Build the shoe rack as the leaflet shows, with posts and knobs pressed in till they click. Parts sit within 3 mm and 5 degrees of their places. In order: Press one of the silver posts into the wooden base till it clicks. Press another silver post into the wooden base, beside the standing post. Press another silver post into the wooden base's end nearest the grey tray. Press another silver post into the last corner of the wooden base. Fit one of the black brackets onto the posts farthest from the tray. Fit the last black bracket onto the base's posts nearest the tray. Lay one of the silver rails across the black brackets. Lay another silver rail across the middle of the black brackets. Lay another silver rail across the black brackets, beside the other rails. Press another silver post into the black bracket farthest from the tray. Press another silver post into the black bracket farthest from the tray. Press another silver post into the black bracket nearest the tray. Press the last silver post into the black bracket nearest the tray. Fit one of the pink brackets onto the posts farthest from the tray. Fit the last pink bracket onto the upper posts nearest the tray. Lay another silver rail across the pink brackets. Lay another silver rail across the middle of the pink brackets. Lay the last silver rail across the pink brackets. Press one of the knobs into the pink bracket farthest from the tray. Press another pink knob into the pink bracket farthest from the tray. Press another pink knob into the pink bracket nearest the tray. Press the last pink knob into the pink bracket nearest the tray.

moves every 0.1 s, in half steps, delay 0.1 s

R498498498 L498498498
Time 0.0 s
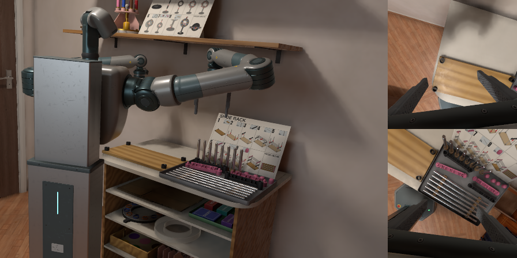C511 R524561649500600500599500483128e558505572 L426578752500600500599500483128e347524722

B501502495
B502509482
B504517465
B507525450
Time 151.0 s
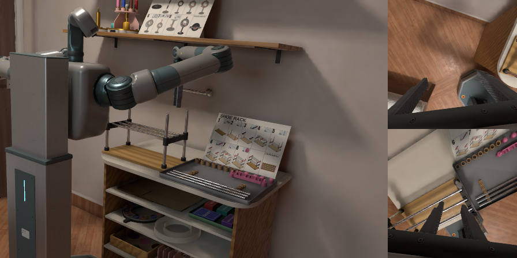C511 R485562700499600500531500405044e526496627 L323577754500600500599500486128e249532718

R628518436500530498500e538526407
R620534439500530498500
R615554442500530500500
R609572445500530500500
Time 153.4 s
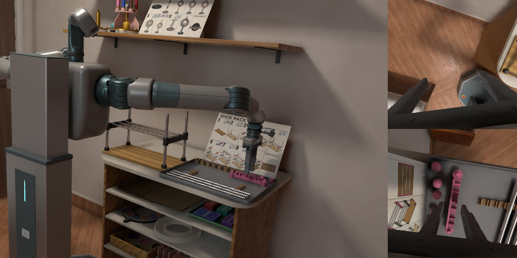C511 R577627655500600500445500416044e541532582 L323577754500600500599500486128e249531718

hold
R497518496500500500490
R495536495
R495550495
R497548496
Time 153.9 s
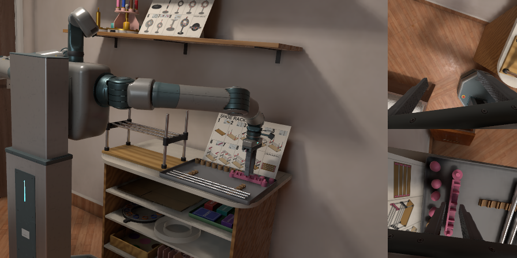C511 R576631654500600500445500416034e541533582 L323577754500600500599500486128e249531718

R500534498
hold
hold
hold
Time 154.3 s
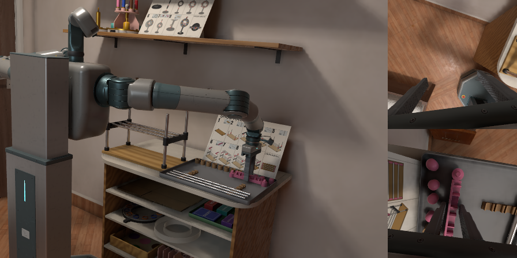C511 R576636654500600500445500416034e541536584 L323577754500600500599500486128e249531718

R498498498500500500466
hold
hold
hold
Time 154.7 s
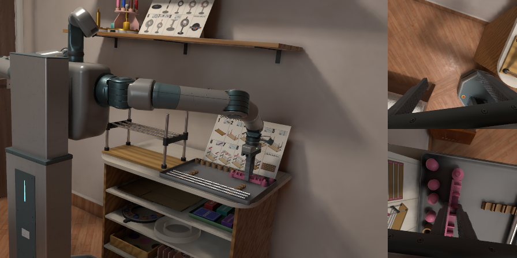C511 R576636654500600500445500416021e541536584 L323577754500600500599500486128e249531718

R498492498
R498466500
R494432501500502500500
R479406507502512500500
R457396511500522500500
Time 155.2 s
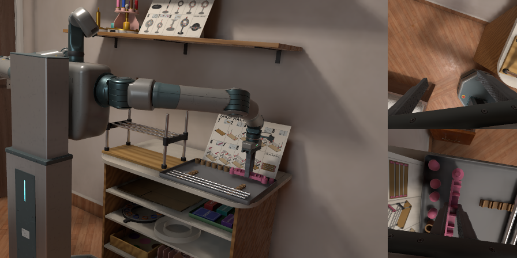C511 R576630654500600500445500417021e541534583 L323577754500600500599500486128e249531718

R436402518500534500500
R422412522498542500500
R415420525500546500500
R413422526500548502500
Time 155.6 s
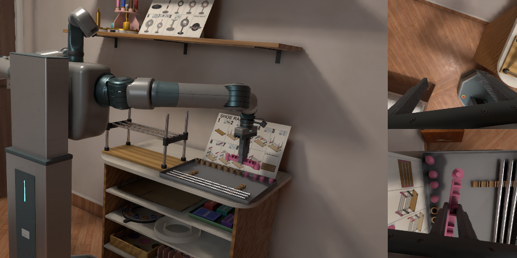C511 R566615658501600500430500429021e541529578 L323577754500600500599500486128e249531718

R413422526500548502500e497466507
R411422524500548502500
R411422526500548500500
R411422526500548500500
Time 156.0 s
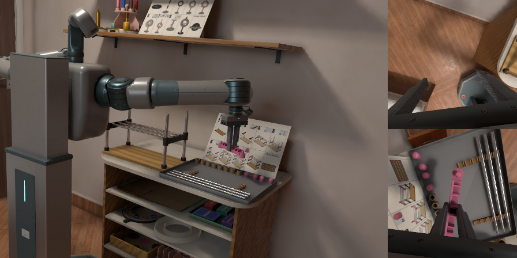C511 R552602662501600500413501451021e540524578 L323577754500600500599500486128e249532718

R413424526500550502500
R413424526500550502500
R413424524498550502500
R413422526500548500500
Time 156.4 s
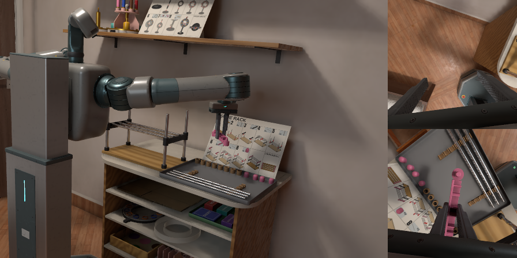C511 R537590667500600500403500477021e540519581 L323577754500600500599500486128e249532719

R413424526500548500500e493452544
R413422526500548500500e491448544
R411422524500548502500e489446544
R413424524500548502500e485446547
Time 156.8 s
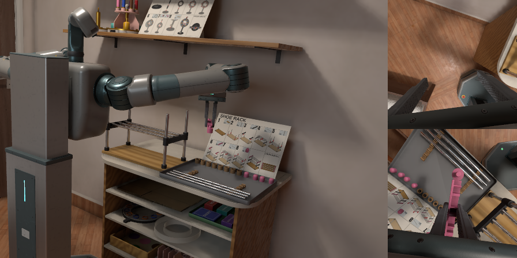C511 R523577671501600500400501505021e539511587 L323577754500600500599500486128e249531718

R413426526500548502500
R409428526500550502500
R403440529500550500500
R399456528500548500500
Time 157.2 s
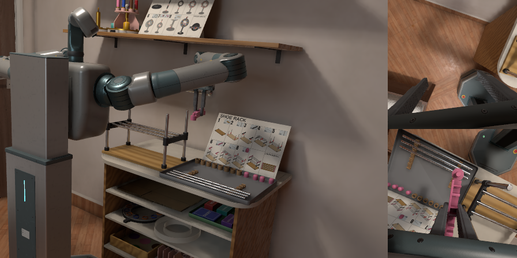C511 R508565676500600500405500532021e536502594 L323577754500600500599500486128e249531718

R409474526500542500500
R426488519500532502500e479466550
R453494511500520502500
R476498504500510502500
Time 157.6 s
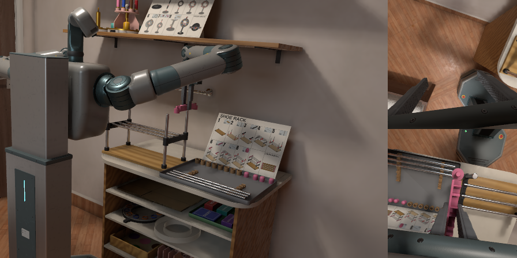C511 R494561681501600500415501553021e532495604 L323577754500600500599500486128e249531718

hold
hold
hold
hold
R485498506
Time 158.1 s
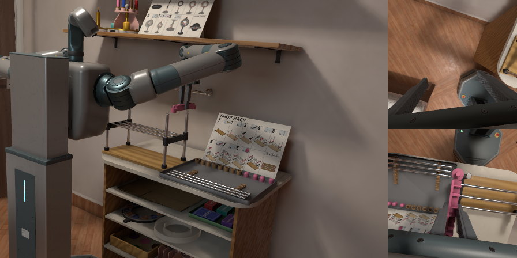C511 R492561681500600500417500555021e531493605 L323577754500600500599500486128e249531718

R470500515
R461506522
R463512520
R474520514
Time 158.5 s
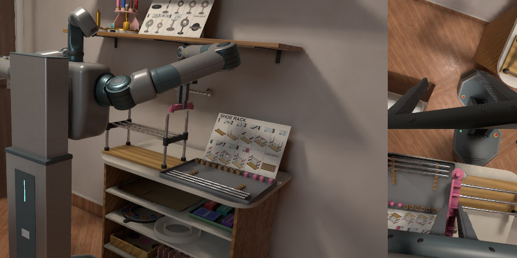C511 R488561683500600499417500555021e530492609 L323577754500600500599500486128e249531718

R486528504
R496534499
R499534496
R500522498
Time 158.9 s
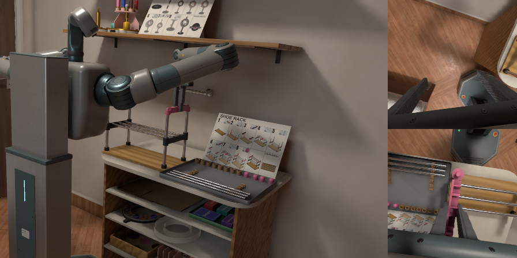C511 R485566685500600499417500555021e530493613 L323577754500600500599500486128e249531718

hold
hold
hold
R501502496500500500515
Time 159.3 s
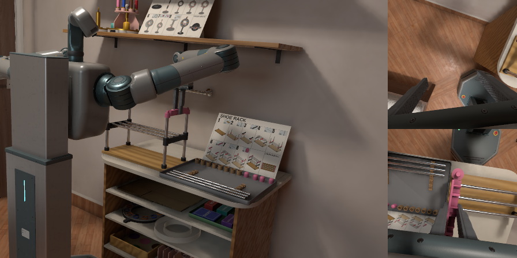C511 R485568685500600500416500555021e530495613 L323577754500600500599500486128e249531718

hold
hold
hold
R501484496
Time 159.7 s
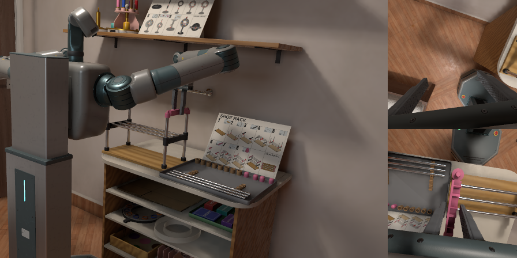C511 R485569685500600500416500555036e530495613 L323577754500600500599500486128e249531718

R505458493e493478491
R511440480500494500500
R523442462500482500500
R532462445500468500500
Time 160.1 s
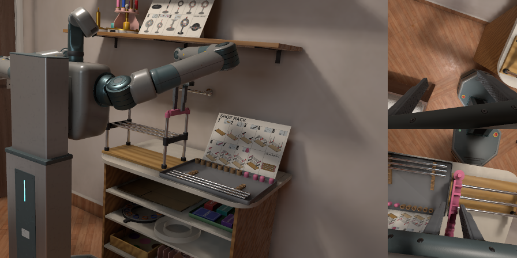C511 R486563684500600500416500554036e530492611 L323577754500600500599500486128e249531718

R541486435500460500500
R541512435500454500497
R537534440500454500500
R532550446500452500500
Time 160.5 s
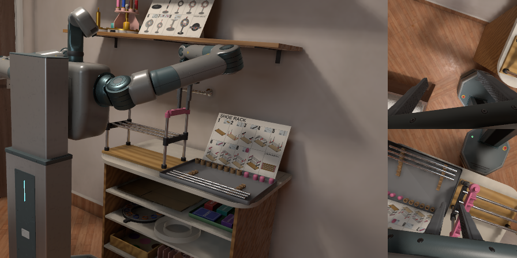C511 R492561674500600500406500533033e533495601 L323577754500600500599500486128e249531718

R528562455500452500500
R523568462500452500500e517546465
R521572464500454500500e514544470
R521572464500454500500
